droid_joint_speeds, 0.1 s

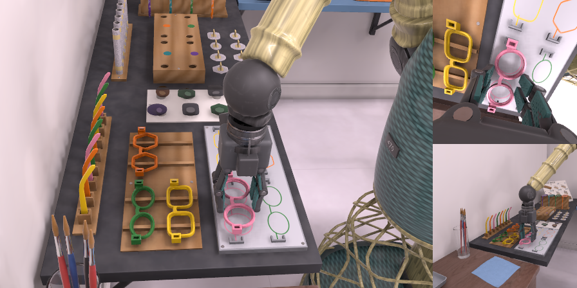R joints 155 -11 38 110 -10 -44 137, 565 158 45, 0 0 -100, -100 1 0, 52. Torso joints 422. Camera 695 738 640, -11 -77 -63, -99 9 6

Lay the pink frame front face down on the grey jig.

[-0.06, -0.06, -0.02, 0.00, 0.01, 0.08, 0.00, 0.58, 0.000]
